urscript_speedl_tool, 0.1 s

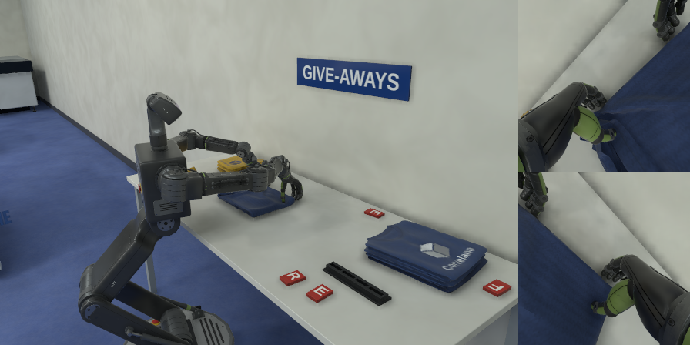R 116 808 1871, -7 99 -7, 70 10 71, 56, tips 15 11 124, 21 83 125, 4 83 125, -13 83 122, -28 85 109. L -16 807 2045, -9 99 -5, -90 -11 -42, 56, tips 15 -12 125, 21 -82 125, 4 -83 125, -13 -83 122, -28 -85 109. Base. Camera 828, -1 34 94, 100 3 0

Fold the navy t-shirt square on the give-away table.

speedl(in_tool([0.002, 0.004, 0.015, 0.00, 0.00, 0.00]), a=5) # right
rq_move(107) # right
set_thumb([0.000, 0.000, 0.000]) # right
set_index([0.000, 0.000, 0.000]) # right
set_middle([0.000, 0.000, 0.000]) # right
set_ring([0.000, 0.000, 0.000]) # right
set_little([0.000, 0.000, 0.000]) # right
speedl(in_tool([0.002, -0.002, 0.012, 0.00, 0.00, 0.00]), a=5) # left
rq_move(105) # left
set_thumb([0.000, 0.000, 0.000]) # left
set_index([0.000, 0.000, 0.000]) # left
set_middle([0.000, 0.000, 0.000]) # left
set_ring([0.000, 0.000, 0.000]) # left
set_little([0.000, 0.000, 0.000]) # left
set_base([0.000, 0.000, 0.00])
